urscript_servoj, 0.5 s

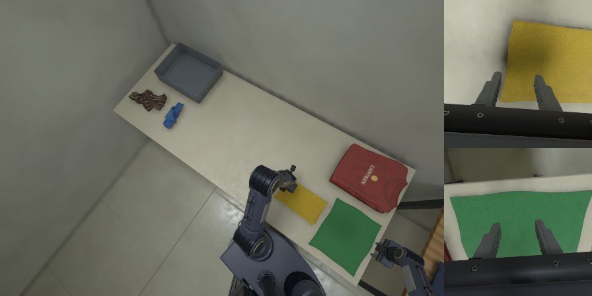R joints 9 34 0 103 -29 43 91, 461 -281 123, 0 0 -100, -98 -18 0, 50. L joints 5 37 -7 117 -21 23 19, 400 227 67, 2 -13 -99, 18 -97 13, 48. Torso joints 549. Base. Camera 140 266 1341, 13 30 -94, 71 -69 -13
servoj([0.1611, 0.5966, -0.0061, 1.7897, -0.5015, 0.7568, 1.5895]) # right
rq_move(139) # right
servoj([0.0936, 0.6464, -0.1135, 2.0481, -0.3626, 0.4083, 0.3254]) # left
rq_move(144) # left
set_torso([0.549])
set_base([0.000, 0.000, 0.0000])

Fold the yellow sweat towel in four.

servoj([0.0793, 0.7876, -0.1460, 2.0178, -0.4025, 0.3092, 0.3170]) # left
